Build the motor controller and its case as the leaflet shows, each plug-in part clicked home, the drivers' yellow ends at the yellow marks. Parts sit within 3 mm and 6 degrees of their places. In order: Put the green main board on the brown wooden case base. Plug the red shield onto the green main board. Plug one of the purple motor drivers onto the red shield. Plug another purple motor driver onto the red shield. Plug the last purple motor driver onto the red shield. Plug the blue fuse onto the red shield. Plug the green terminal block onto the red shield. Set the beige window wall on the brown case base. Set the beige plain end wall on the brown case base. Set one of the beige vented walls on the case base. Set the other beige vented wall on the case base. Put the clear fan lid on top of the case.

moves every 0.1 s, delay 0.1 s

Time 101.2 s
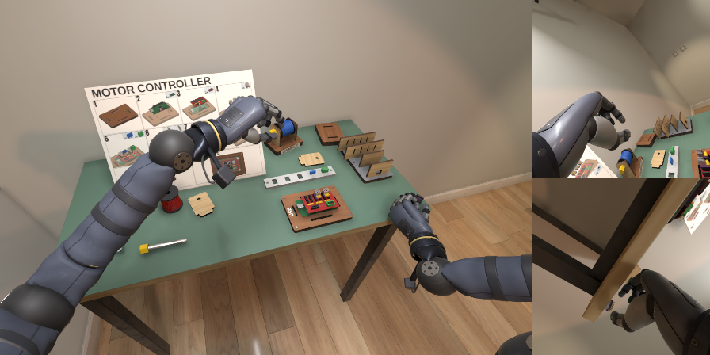C545 R598636357569511572428499569018t514524625i515570626m507543574r490540566l478539560e628570275 L504581363558565549451576458005t515468624i515438626m506456574r490460566l479461560e412605281 E486546

R510505512
R507502507
hold
hold
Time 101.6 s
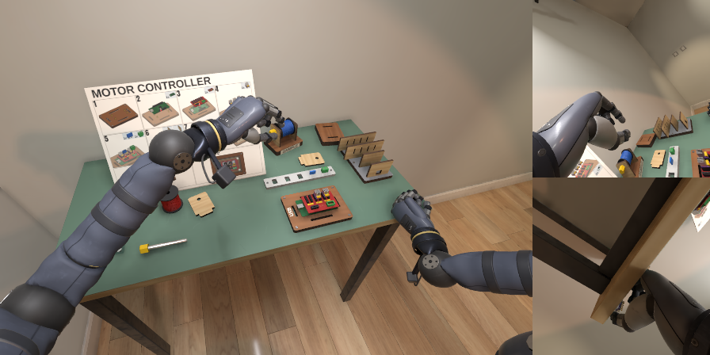C545 R602639361569510572428500569018t514524625i515570626m507543574r490540566l478539560e627572275 L504581363558565549451576458005t515468624i515438626m506456574r490460566l479461560e412605281 E486546

Rt501505500i500494500
Rt501506500
Rt500506500i500493500
Rt500505500i501493500
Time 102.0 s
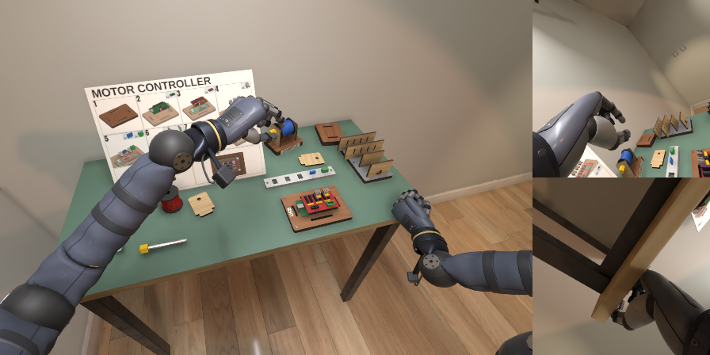C545 R602639361569511572428500569011t515528625i515565626m507543574r490540566l478539560e627572275 L504581363558565549451576458005t515468624i515438626m506456574r490460566l479461560e412605281 E486546

Rt500504500i501493500
Rt500501499i500497499
Rt501506498i501494498m499500499r500500499l501500499
Rt501510497i501491497m500500497r500500497l501500497
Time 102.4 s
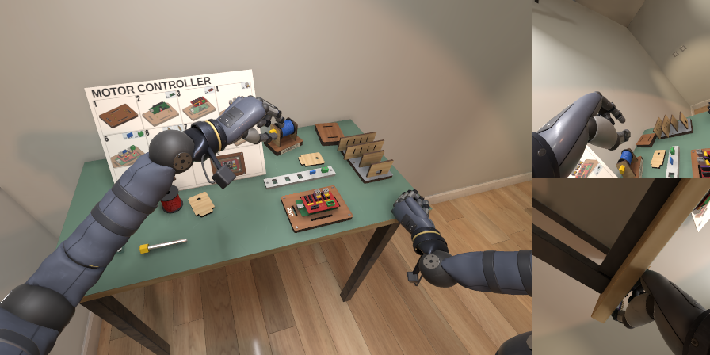C545 R602639361569511572428500569008t515529625i515561626m507543574r490540566l478539560e627572275 L504581363558565549451576458005t515468624i515438626m506456574r490460566l479461560e412605281 E486546

Rt501513496i502489496
Rt501512497m500500497r500500497
Rt501512497i502489496m500500497r500500497l501500497
Rm500500497
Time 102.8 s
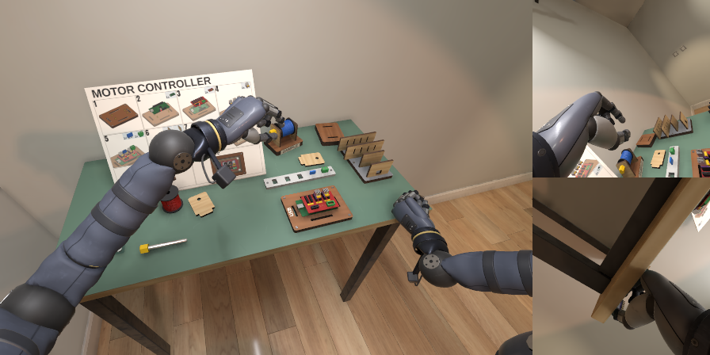C545 R602639361569511572428500569006t515531624i516560625m506544571r490540563l479539557e627572275 L504581363558565549451576458005t515468624i515438626m506456574r490460566l479461560e412605281 E486546

Rm500500497r500500497
Rm500500497r500501497l500500498
hold
Rm500500497r500501497l500501498
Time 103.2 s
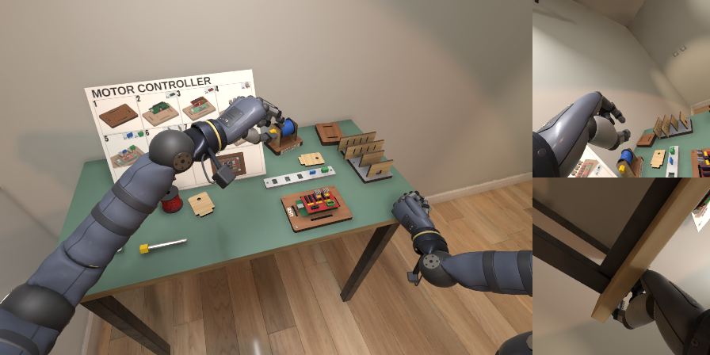C545 R602639361569511572428500569006t515531624i516560625m507544567r490540559l479539554e627572275 L504581363558565549451576458005t515468624i515438626m506456574r490460566l479461560e412605281 E486546

hold
R500499500501500500500t502512497m500500497r500501498
R500491500501500503500m500501498l500501499
R499483500502500506500
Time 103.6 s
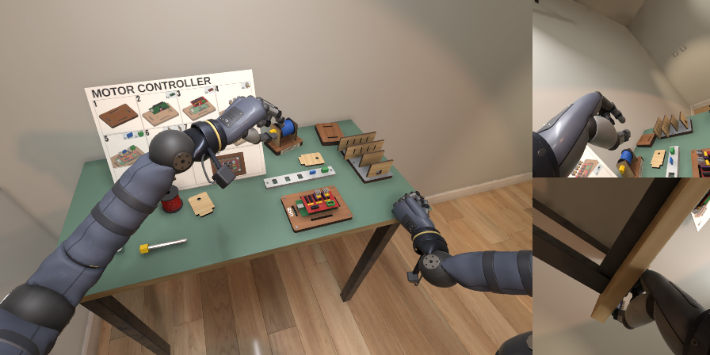C545 R602639361569510572428500569006t515531624i516560625m507544564r490541557l479540552e627572275 L504581363558565549451576458005t515468624i515438626m506456574r490460566l479461560e412605281 E486546

R499482500503501511500m500501499r499501499l500501499
R499486499504501515500
R498490499505501517500
R499492500506501518500
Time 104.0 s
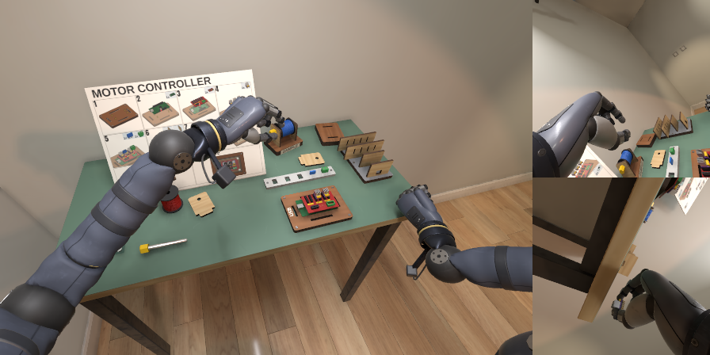C545 R602632361567520572431483570007t516531624i516561625m507545563r490542556l478541551e629567273 L504581363558564549451576458005t515468624i515438626m506456574r490460566l479461560e412605281 E486546

R499493500506501518500
R499494499505501518500
R499495499505501518500
R499495499506501517500
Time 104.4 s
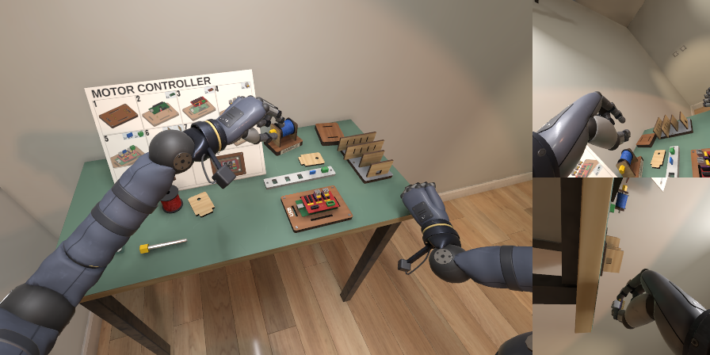C545 R601629361561532573440459568007t516531624i516561625m507545563r490542556l478541551e629565272 L504581363558565549451576458005t515468624i515438626m506456574r490460566l479461560e412605281 E486546

R500496499506501517500
R500497499505501518500
R500496499505501518500
R499497499505501517500
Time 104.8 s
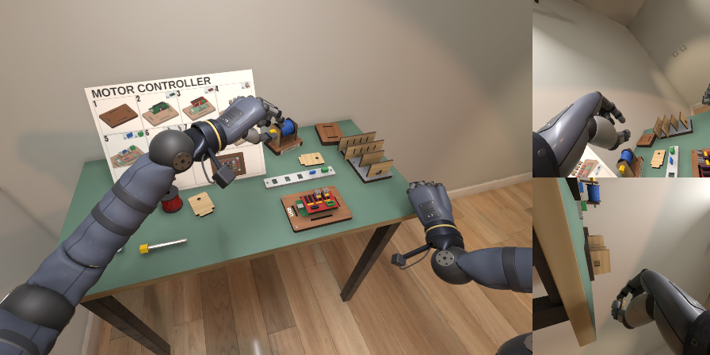C545 R601628361552541575455439565007t516531624i516561625m507545563r490542556l478541551e629565272 L504581363558565549451576458005t515468624i515438626m506456574r490460566l479461560e412605281 E486546

R499497499505501517500
R499498499505501518500
R500498499505501518500
R500498499505501518500
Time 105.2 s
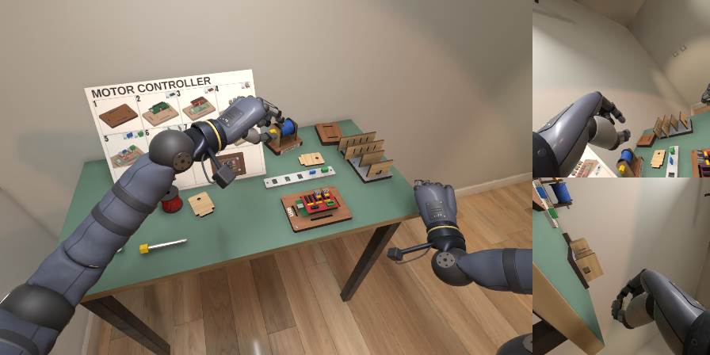C545 R600627360541548578475424560007t516531624i516561625m507545563r490542556l478541551e629565272 L504581363558565549451576458005t515468624i515438626m506456574r490460566l479461560e412605281 E486546

R500499499505501518500
R500499499505501517500
R499499499505501517500
R499499499505501518500
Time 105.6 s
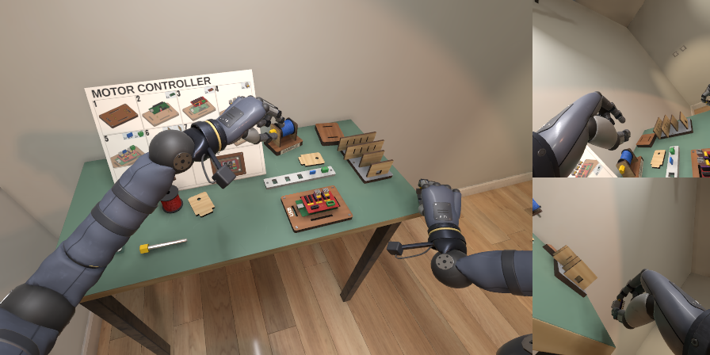C545 R599627360529551581497416554007t516531624i516561625m507545563r490542556l478541551e629566272 L504581363558565549451576458005t515468624i515438626m506456574r490460566l479461560e412605281 E486546

R500499499505502518500
R500500499505501518500
R499500499505501518500
R499500499505501518500
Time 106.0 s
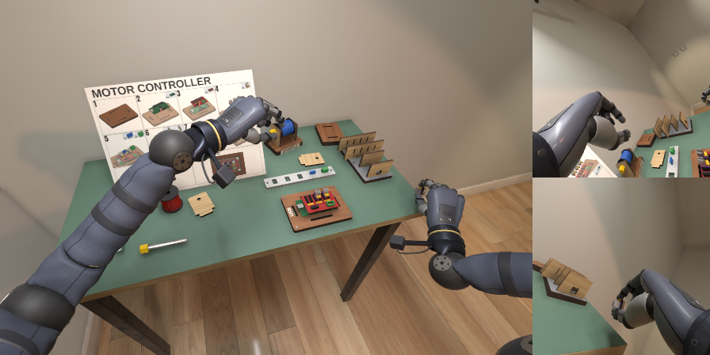C545 R599627360516551585522414547007t516531624i516561625m507545563r490542556l478541551e629567272 L504581363558565549451576458005t515468624i515438626m506456574r490460566l479461560e412605281 E486546

R499501499505501517500
R500501499505501517500
R500501499505501518500e498503504
R500501499505501517500
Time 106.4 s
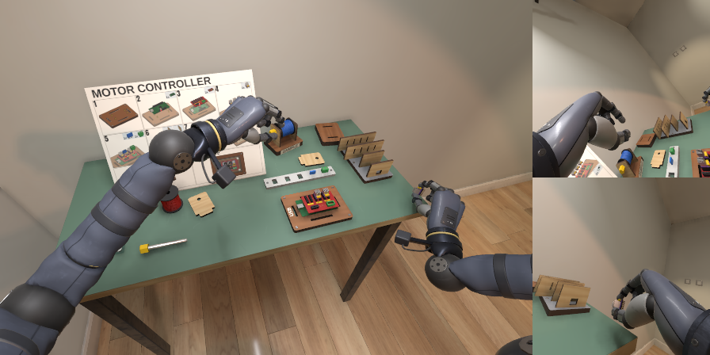C545 R598627359504546588545420540007t516531624i516561625m507545563r490542556l478541551e629569273 L504581363558565549451576458005t515468624i515438626m506456574r490460566l479461560e412605281 E486546

R499500499504501512500
R499501499502501507500
R500501500501501505500
R501500500501500504500
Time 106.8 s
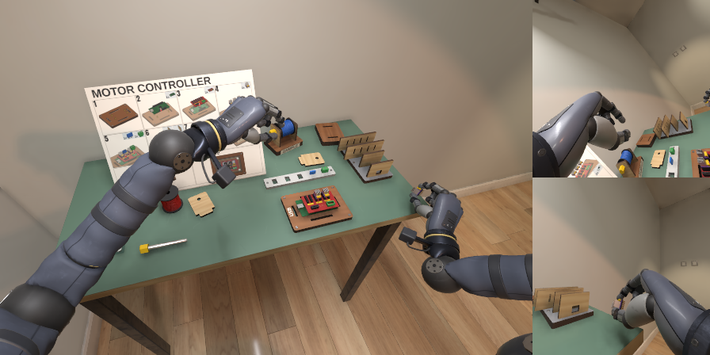C545 R598627359498542591558426536007t516531624i516561625m507545563r490542556l478541551e628570274 L504581363558565549451576458005t515468624i515438626m506456574r490460566l479461560e412605281 E486546

R500500499501500504500
R497501500501500505500e501507493
R497501500501500505500e502512486
R500501499501500505500e502515481
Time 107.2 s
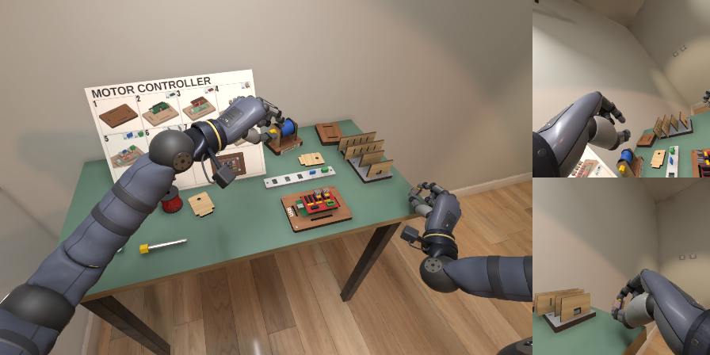C545 R597628359495540591563431534007t516531624i516561625m507545563r490542556l478541551e628571273 L504581363558565549451576458005t515468624i515438626m506456574r490460566l479461560e412605281 E486546

R501500499502500506500e501518479
R500501499503501507500e500521477
R500500500503501508500e498522476
R501500500502501508500e497522475
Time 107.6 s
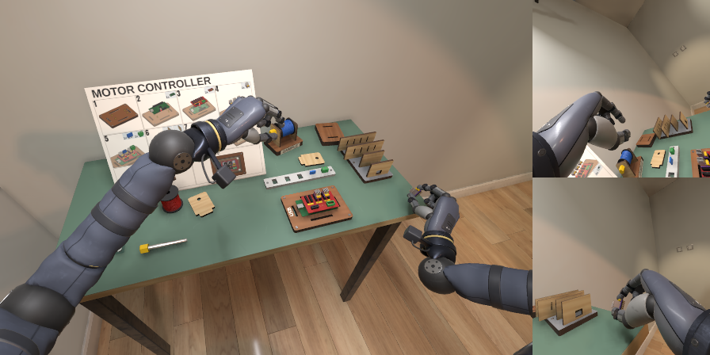C545 R597628359492537593570436532007t516531624i516561625m507545563r490542556l478541551e628579264 L504581363558565549451576458005t515468624i515438626m506456574r490460566l479461560e412605281 E486546

R500501499503500510500e492531468
R499502499505501514500e483545457
R500502499505501517500e471554452
R500502498506501518500e461556454
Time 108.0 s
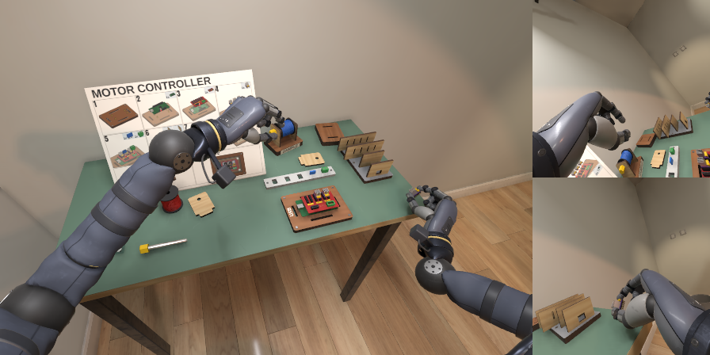C545 R597629359487530594581449528007t516531624i516561625m507545563r490542556l478541551e624593249 L504581363558565549451576458005t515468624i515438626m506456574r490460566l479461560e412605281 E486546

R500503498506501518500e451555460
R499504499505501518500e443551468
R498505499505501518500e439545476
R498506499506501518500e438538485
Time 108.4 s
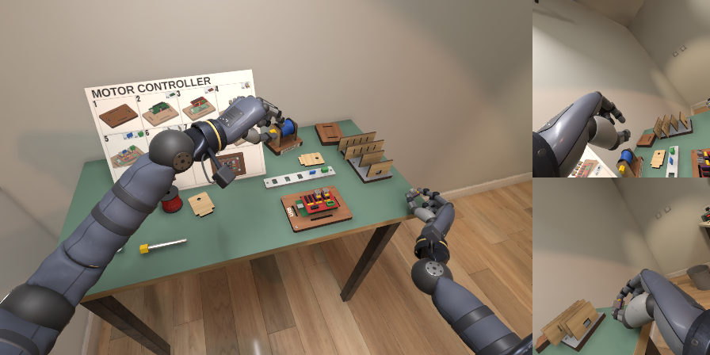C545 R596630359481518597593471524007t516531624i516561625m507545563r490542556l478541551e604617232 L504581363558565549451576458005t515468624i515438626m506456574r490460566l479461560e412605281 E486546

R498508499506501518500e438532492
R498509499505501518500t503512496i501490497r500501500l500501500e439526498
R499512499504501514500e441521503
R499515500503501509500e442516508
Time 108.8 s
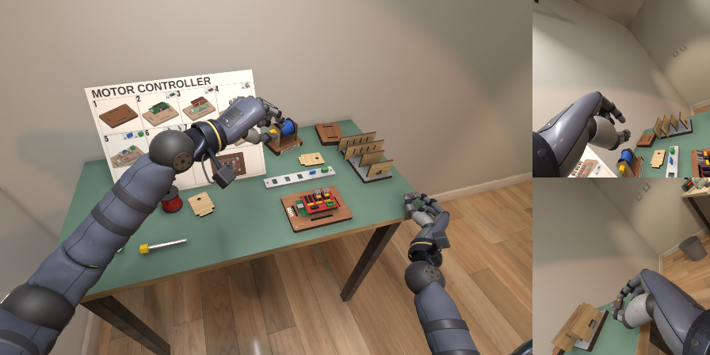C545 R596633358480505598598494521007t516531624i516561625m507545563r490542556l478542551e577631228 L504581363558565549451576458005t515468624i515438626m506456574r490460566l479461560e412605281 E486546

R499514500501501505500e456510508
Re480504505
R500501500t500511497i502489497
hold
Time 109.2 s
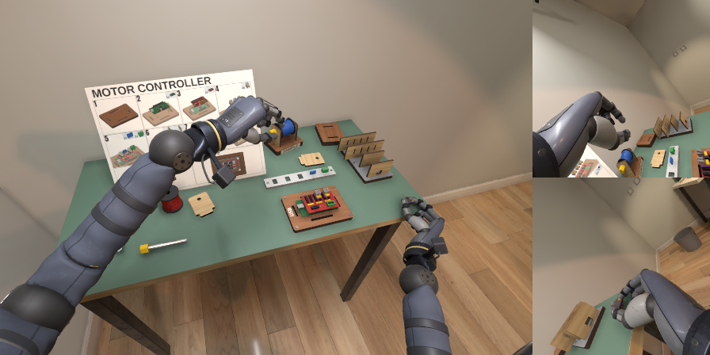C545 R596637358480502598598500520006t517532624i515561626m507545563r490543556l478542551e559636231 L504581363558565549451576458005t515468624i515438626m506456574r490460566l479461560e412605281 E486546

hold
hold
R500502500
R500503500
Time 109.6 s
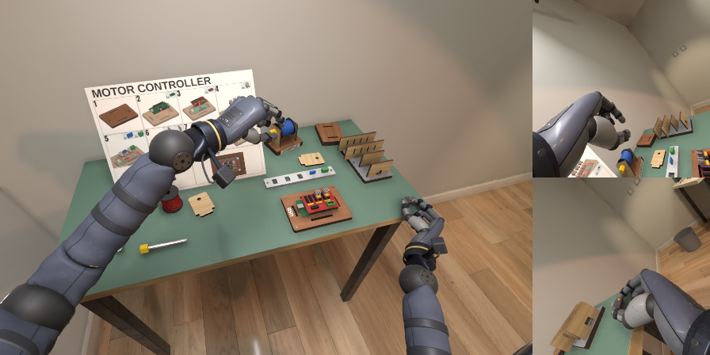C545 R596637358480502598598500520006t517532624i516561626m507545563r490543556l478542551e559636231 L504581363558565549451576458005t515468624i515438626m506456574r490460566l479461560e412605281 E486546

R500505500e482502506
R500506500e478502507
R500506501e486502505
Re493501503
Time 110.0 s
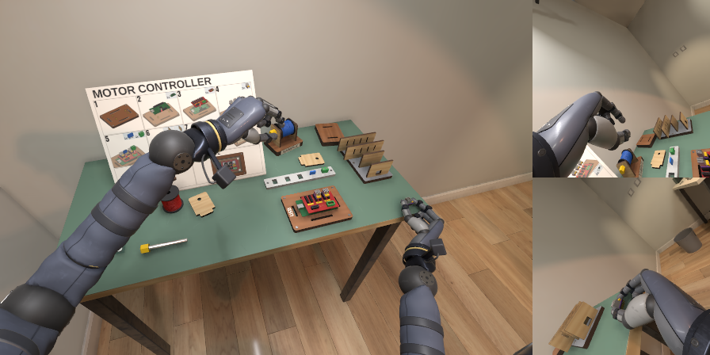C545 R596638358481502598598499519006t517532624i516561626m506545562r490543556l478542551e554636233 L504581363558564549451577458005t515468624i515438626m506456574r490460566l479461560e412605282 E486546

Re496501503
R499502503e497500503
R498501503501499501500t499511497i501488496e498500503
Re498501503
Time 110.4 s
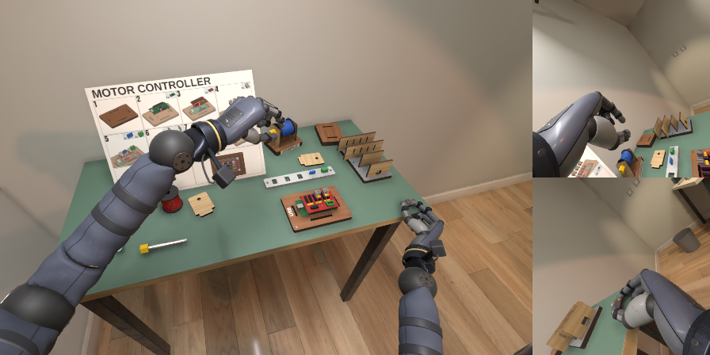C545 R596639358481503598598499519006t517532624i516561626m507545562r490543556l478542551e553637233 L504581363558564549451576458005t515468624i515438626m506456574r490460566l479461560e412605282 E486546

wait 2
Rt499509498i501491498
Rt500503499i501497499
Rt500499500i500501500
Rt500498500i500502500
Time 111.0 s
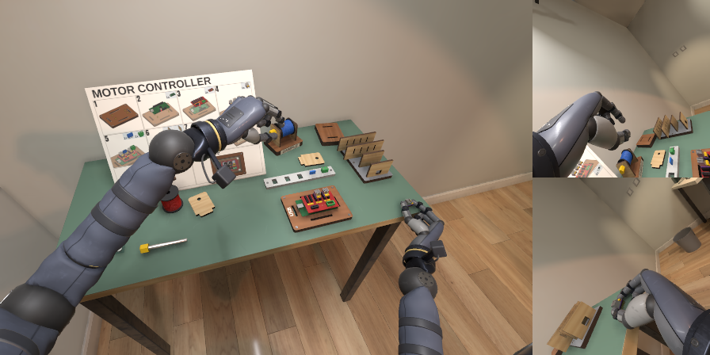C545 R596639358481502598598500519008t516531624i516562626m507545562r490543556l478542551e552637233 L504581363558564549451576458005t515468624i515438626m506456574r490460566l479461560e412605282 E486546

Rt500497500i499503500
Rt500496500i499504500
Rt499493500i499507500m500499505r500499502l501498503
Rt499496500r500498506l500499503
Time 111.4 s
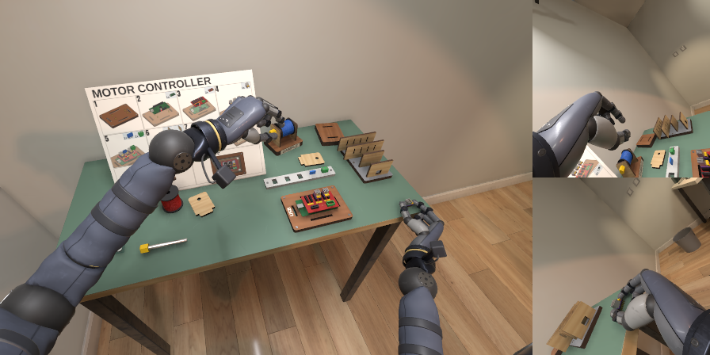C545 R596639358481502598598500519013t516527624i515566626m507545562r490543556l478542551e552636233 L504581363558564549451576458005t515468624i515438626m506456574r490460566l479461560e412605282 E486546

Rm500499511r500499504l500499504
Rr500499503l500499502
Ri501500499m499500509r500500502l501498504
Rm499501509
